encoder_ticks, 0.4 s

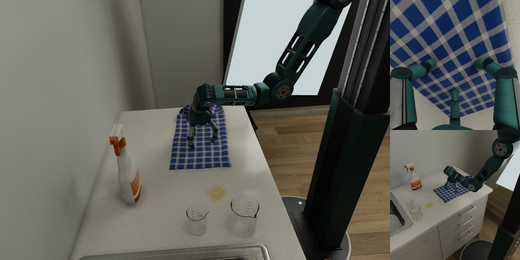R joints -10 20 79 -39 -88 -108, 517 6 16, 0 0 -100, -42 91 0, 86, tips 0 -51 153, 44 26 152, -44 25 152. Torso joints 821. Camera 548 929 688, -1 -83 -56, -100 5 -5
1936,2277,2951,1609,1050,822,86,0,-51,153,44,26,152,-44,25,152,821

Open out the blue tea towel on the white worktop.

1968,2268,2961,1619,1073,793,85,0,-51,152,43,26,152,-45,25,152,821
